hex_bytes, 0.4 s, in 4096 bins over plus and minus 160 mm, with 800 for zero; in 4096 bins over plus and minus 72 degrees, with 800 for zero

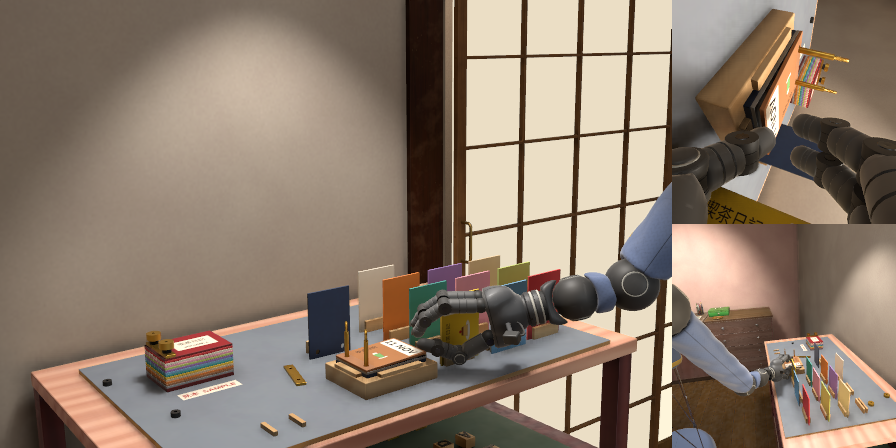R 145 471 1354, -96 25 8, -26 -95 -15, 13, tips 0 -19 177, 15 17 178, -15 17 178. Base. Camera 552, 0 20 98, 100 2 0

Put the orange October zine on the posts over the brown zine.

7C394A6F78857B0821E278007E6801800825801800814801800800800
